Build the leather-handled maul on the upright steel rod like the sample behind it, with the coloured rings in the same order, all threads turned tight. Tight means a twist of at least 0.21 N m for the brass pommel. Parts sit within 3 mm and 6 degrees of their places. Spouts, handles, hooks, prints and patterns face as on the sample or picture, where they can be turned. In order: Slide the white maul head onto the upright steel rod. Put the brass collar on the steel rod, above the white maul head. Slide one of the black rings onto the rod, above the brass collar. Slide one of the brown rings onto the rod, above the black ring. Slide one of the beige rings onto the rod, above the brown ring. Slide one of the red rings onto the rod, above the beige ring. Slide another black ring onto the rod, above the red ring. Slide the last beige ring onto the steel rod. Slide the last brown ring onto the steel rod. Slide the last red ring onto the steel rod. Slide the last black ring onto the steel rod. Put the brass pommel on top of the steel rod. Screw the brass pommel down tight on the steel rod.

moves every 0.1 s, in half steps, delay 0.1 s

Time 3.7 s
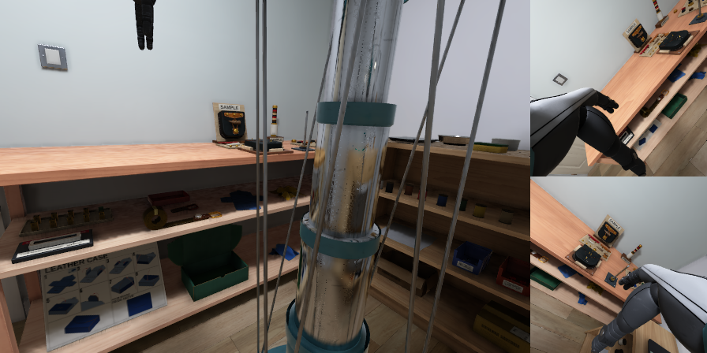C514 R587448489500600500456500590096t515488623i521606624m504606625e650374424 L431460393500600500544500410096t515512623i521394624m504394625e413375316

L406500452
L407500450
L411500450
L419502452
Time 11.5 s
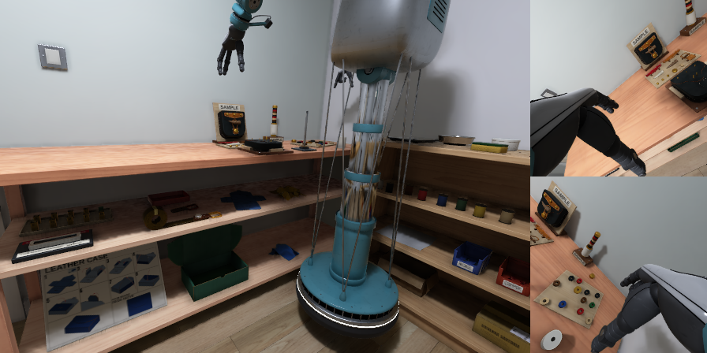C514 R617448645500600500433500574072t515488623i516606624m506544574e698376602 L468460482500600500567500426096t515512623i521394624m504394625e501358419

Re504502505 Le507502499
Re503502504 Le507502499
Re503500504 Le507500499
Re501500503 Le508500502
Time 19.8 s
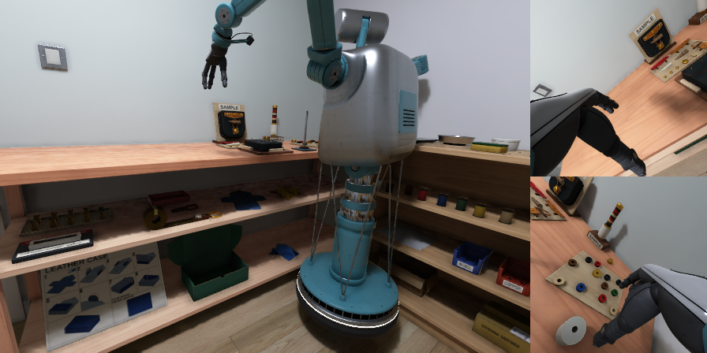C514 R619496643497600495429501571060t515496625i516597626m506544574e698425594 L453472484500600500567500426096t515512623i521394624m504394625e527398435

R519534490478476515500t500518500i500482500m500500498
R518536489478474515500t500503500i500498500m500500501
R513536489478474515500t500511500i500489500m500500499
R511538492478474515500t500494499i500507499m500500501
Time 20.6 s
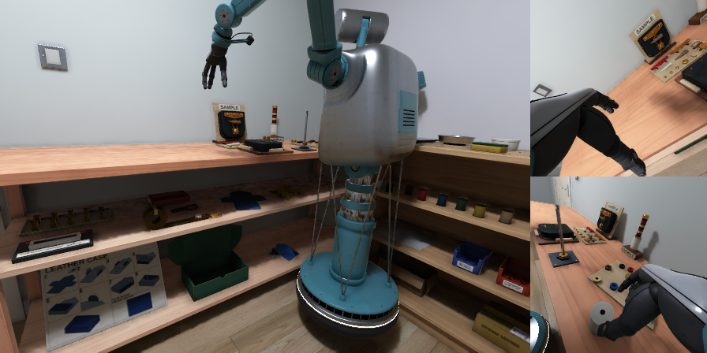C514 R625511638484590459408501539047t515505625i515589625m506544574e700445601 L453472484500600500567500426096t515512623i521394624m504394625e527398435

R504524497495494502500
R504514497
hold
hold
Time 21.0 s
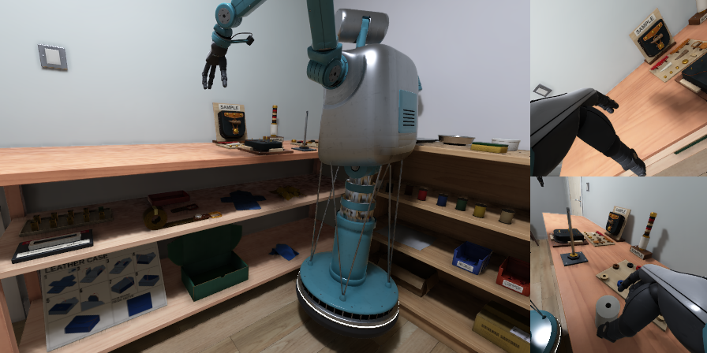C514 R626517637484586452406500533048t515504625i515589625m506544574e699449604 L453472484500600500567500426096t515512623i521394624m504394625e527398435

hold
R491504495
R484514491
R483530490
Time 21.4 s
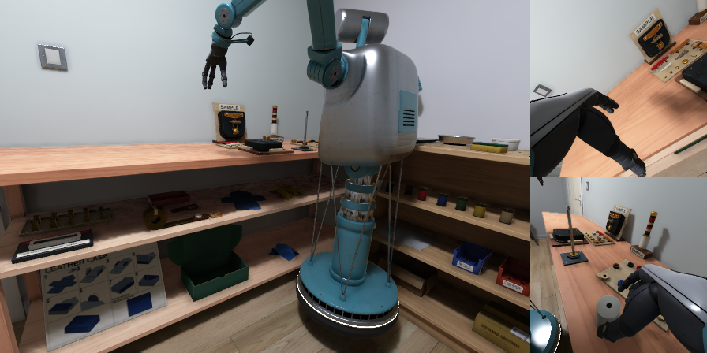C514 R625518637484587453406500533048t515504625i515589625m506544574e698449604 L453472484500600500567500426096t515512623i521394624m504394625e527398435

R485542489
R492538493
R497526498
hold
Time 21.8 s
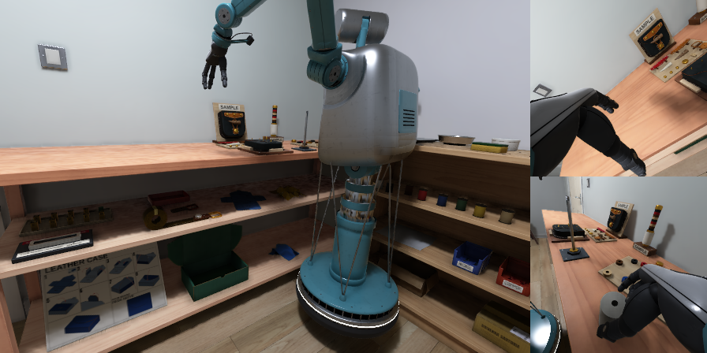C514 R622525635484587452406500533048t515504625i515589625m506544574e697451607 L453472484500600500567500426096t515512623i521394624m504394625e527398435

R500504500
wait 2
Rt500502500i500496500
R500502500t500504500i500494500
Rt500504500i500494500
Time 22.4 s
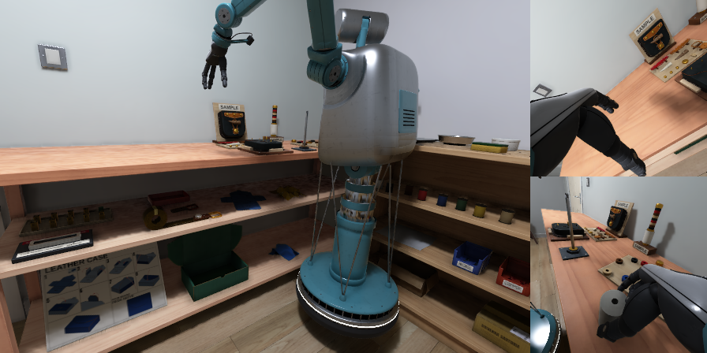C514 R622526635484587453406500533046t515505624i515587625m506544574e696452607 L453472484500600500567500426096t515512623i521394624m504394625e527398435

Rt500504500i500494500
Rt500504500i500495500
Rt500504500i500495500
Rt500504500i500495500
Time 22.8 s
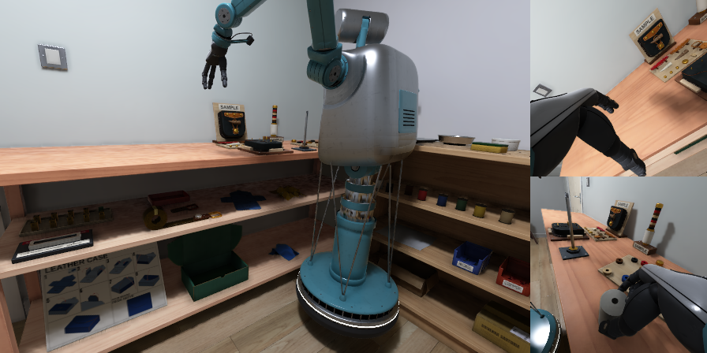C514 R622526635484587453406500533037t516510625i516580625m506544574e696452607 L453472484500600500567500426096t515512623i521394624m504394625e527398435

Rt500504500i500495500
Rt500504500i500495500
Rt500499500i500501500
Rt500509499i500491499m500500499
Rt501519497i502481496m500500497
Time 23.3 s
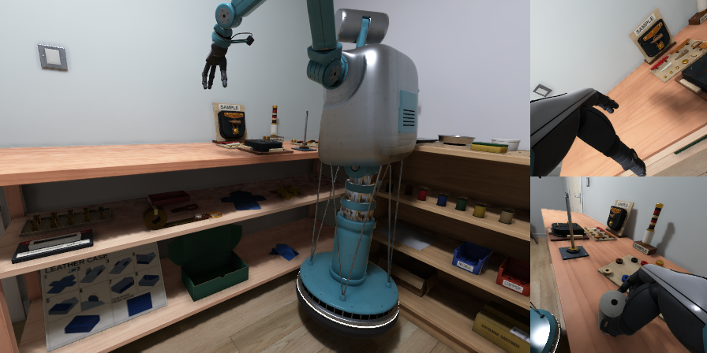C514 R622526635484587453406500533033t515512625i515577625m506544574e696452607 L453472484500600500567500426096t515512623i521394624m504394625e527398435

Rt502527495i503474493
R500498500m500500497
R500486500t502528494i503474493m500500497
R500470500m500500497
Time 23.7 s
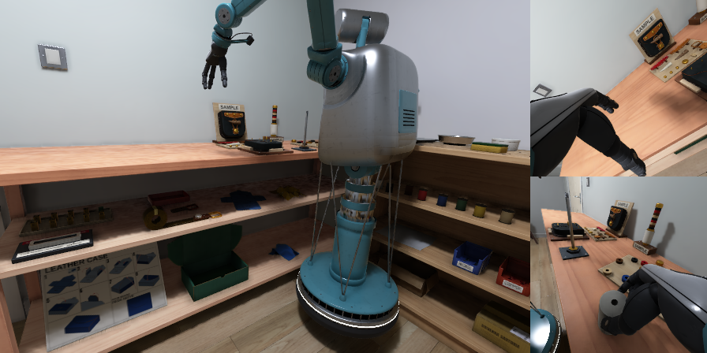C514 R622526635484587453406500533030t515515624i515574625m506544571e696452607 L453472484500600500567500426096t515512623i521394624m504394625e527398435

R500444500m500500497
R497418501
R487404499i503473493m500500497
R472400496
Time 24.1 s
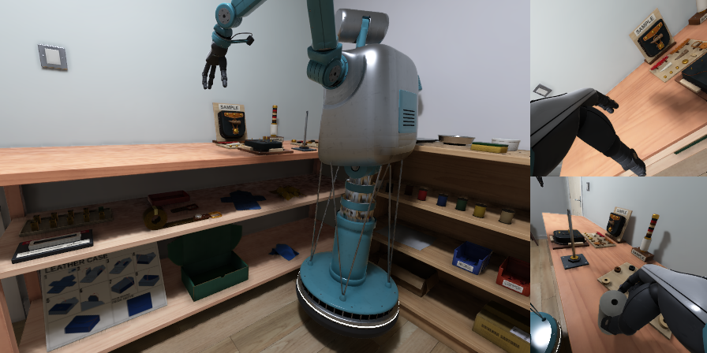C514 R622512635484587453406500533029t515515624i515574625m506544567e699448604 L453472484500600500567500426096t515512623i521394624m504394625e527398435

R453406494m500500497
R436416491
R419430489
R410440484m500501499
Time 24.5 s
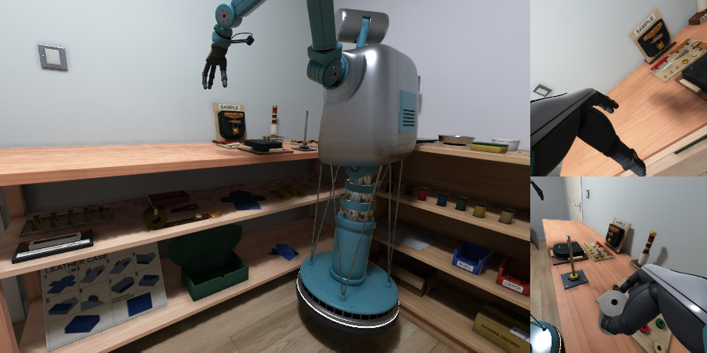C514 R610493633484587453406501533029t515515624i515574625m506544564e698447605 L453472484500600500567500426096t515512623i521394624m504394625e527398435

R410444477498500499500
R412444469
R419444457
R425444446500502500500
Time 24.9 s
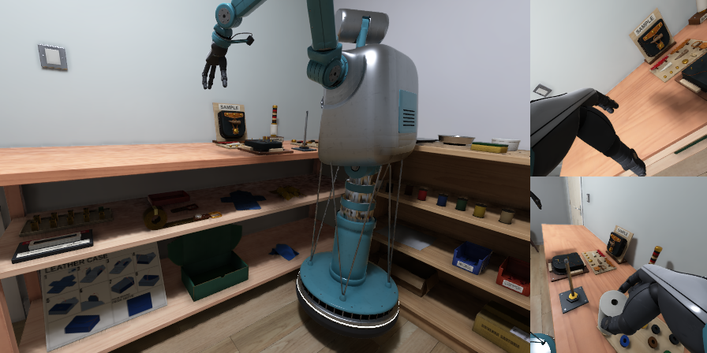C514 R591481628485587452405502532030t515515624i515574625m506545563e688457616 L453472484500600500567500426096t515512623i521394624m504394625e527398435

R432444437
R437448428498500499500e432506540
R435462424
R428476425498500499500
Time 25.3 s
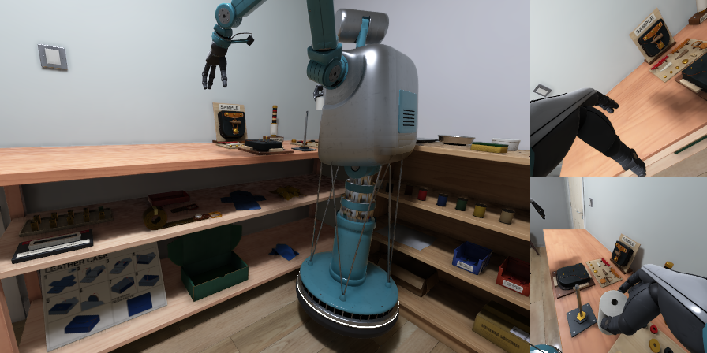C514 R577470613486587453406502533030t515515624i515574625m506545563e673461626 L453473484500600500567500426096t515512623i521394624m504394625e527398435

R426496435
R431512447
R449518464
R470514481
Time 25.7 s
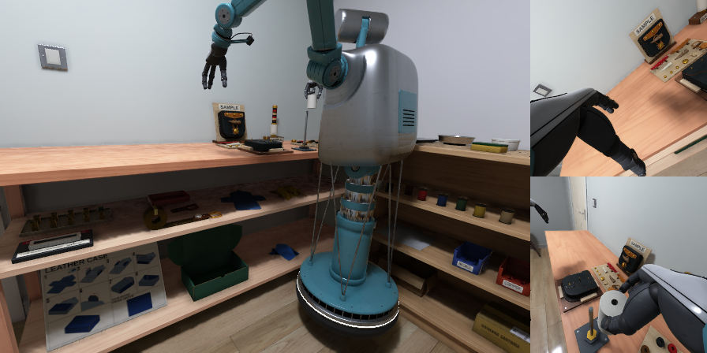C514 R562470600487587452406503533030t515515624i515574625m506545563e655463632 L453473484500600500567500426096t515512623i521394624m504394625e527398435

R486508492
hold
hold
R502498501
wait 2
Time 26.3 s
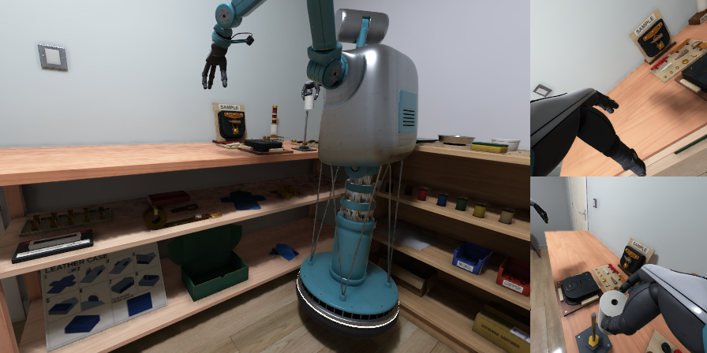C514 R559471599486587452406503533030t515515624i515574625m506545563e650464633 L453472484500600500567500426096t515512623i521394624m504394625e527398435

R498500492
R493500480
R486500464
R482500455
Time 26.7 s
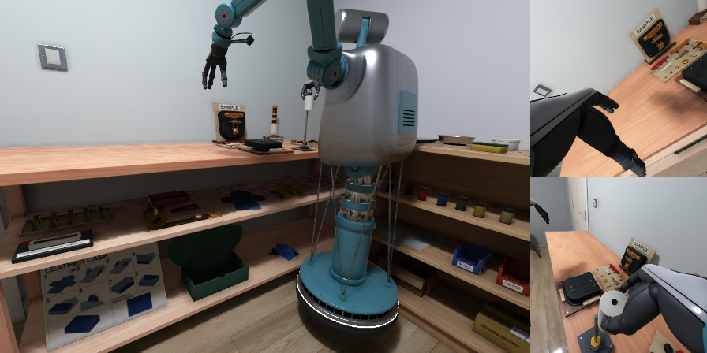C514 R558471596486587452406503533030t515515624i515574625m506545563e649464633 L453472484500600500567500426096t515512623i521394624m504394625e527398435

R486506464
R493510480
R498506492
hold
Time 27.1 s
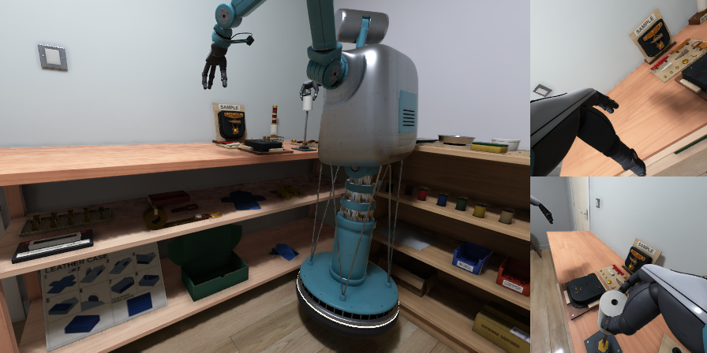C514 R555473589486587452406503533030t515515624i515574625m506545563e644464634 L453473484500600500567500426096t515512623i521394624m504394625e527398435

R500500500
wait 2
R500504500
R500508500
R500512500
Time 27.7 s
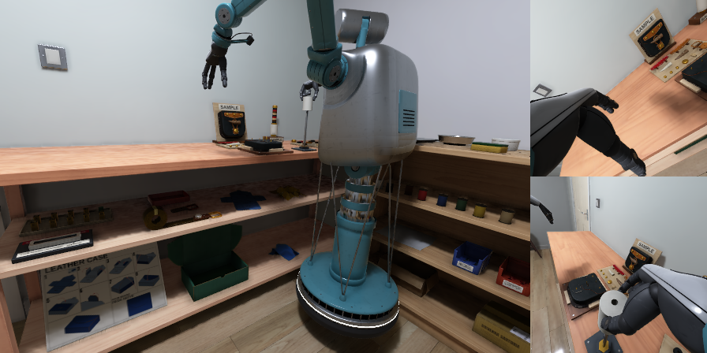C514 R555473589486587452406503533030t515515624i515574625m506545563e644464634 L453472484500600500567500426096t515512623i521394624m504394625e527398435

R499512502
R499512502
R498510499
R498510499
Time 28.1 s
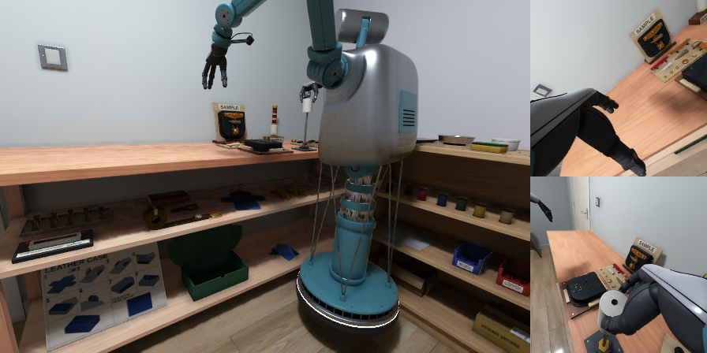C514 R555476589486587452406503533030t515515624i515574625m506545563e645466633 L453472484500600500567500426096t515512623i521394624m504394625e527398435

R500510500t501527494
hold
R500502500
hold
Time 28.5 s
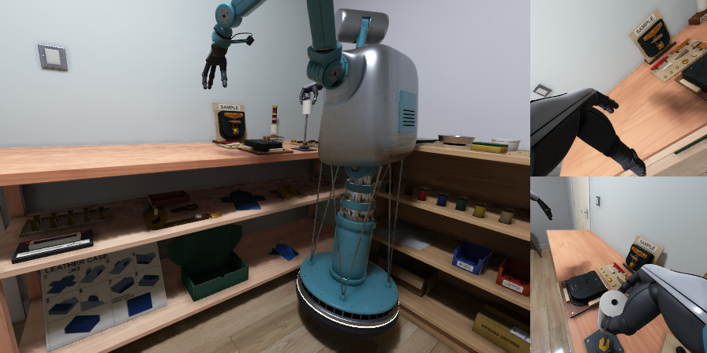C514 R555478589486587452406503533030t515515624i515574625m506545563e645467633 L453472484500600500567500426096t515512623i521394624m504394625e527398435

R500500500
hold
R502508501501500503500
R504518500
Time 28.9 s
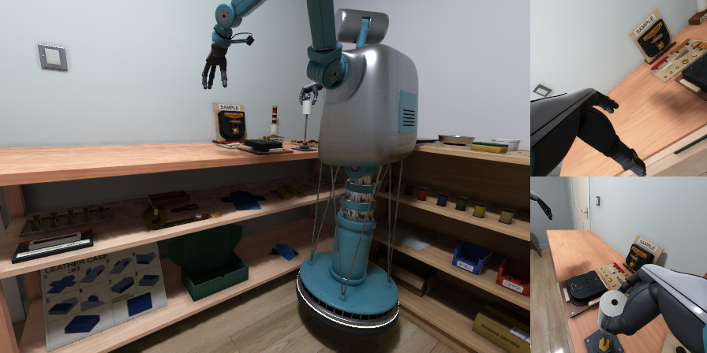C514 R555478589486587452406503533030t515515624i515574625m506545563e645467633 L453472484500600500567500426096t515512623i521394624m504394625e527398435

R505534498503500504500
R503552499503500504500e525520493
R501572498501500503500e528528491
R500590500
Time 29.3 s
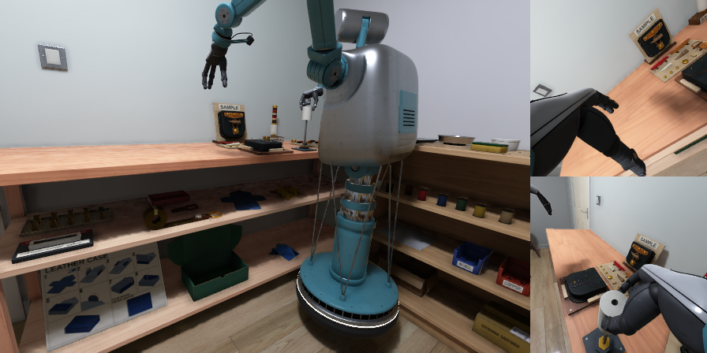C514 R555487589484587453406500533030t515515624i515574625m506545563e649470632 L453472484500600500567500426096t515512623i521394624m504394625e527398435

R500600500
R502604501
R503594499
R500582500
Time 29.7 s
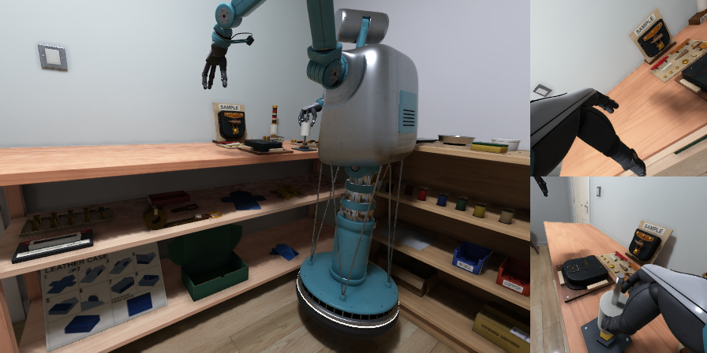C514 R556509589484587453405500533030t515515624i515574625m506545563e654479629 L453473484500600500567500426096t515512623i521394624m504394625e527398435

R500560500
R501536498
R500516500
hold
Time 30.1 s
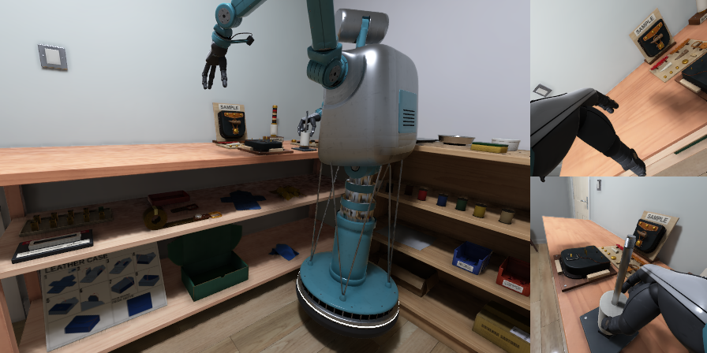C514 R556520589483587453406500533030t515515624i515574625m506545563e656485626 L453472484500600500567500426096t515512623i521394624m504394625e527398435

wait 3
R500500500t501523496i503477494
R500502500t500510499i501490498
Rt500499500i500501500
hold
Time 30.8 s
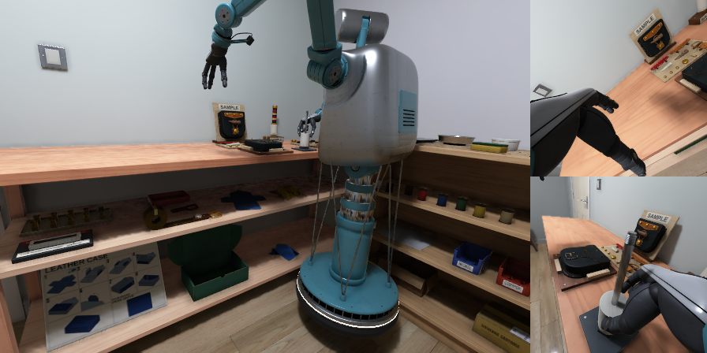C514 R556521589483587453406500533031t514514624i515575625m506545563e656486626 L453472484500600500567500426096t515512623i521394624m504394625e527398435

Rt500499500i500501500
R502498501t500498500i500502500
R504496509t500496500i500504500m500500501
R508490523t501493500i500510500m500499505
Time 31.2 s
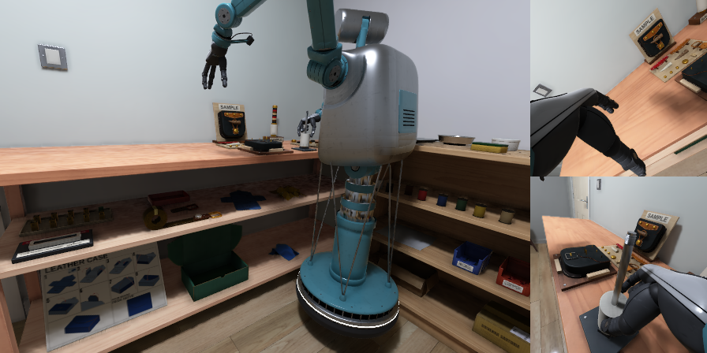C514 R556520589483587453406500533035t514512624i515578626m506545563e657485626 L453473484500600500567500426096t515512623i521394624m504394625e527398435

R514482545t501496500i500508500m500498507
R522474563500502500500i500504500m500499507
R528468577500508500500t500501500m500500506
R532466587500514500500
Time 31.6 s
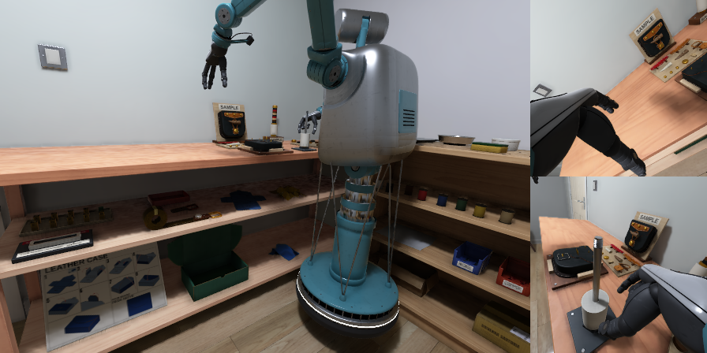C514 R560516600483587453406500534043t515507624i515586626m506543571e662480626 L453473484500600500567500426096t515512623i521394624m504394625e527398435

R532466589500516500500
R532468589500518500500
R533472592500518500500
R532480594500518500500
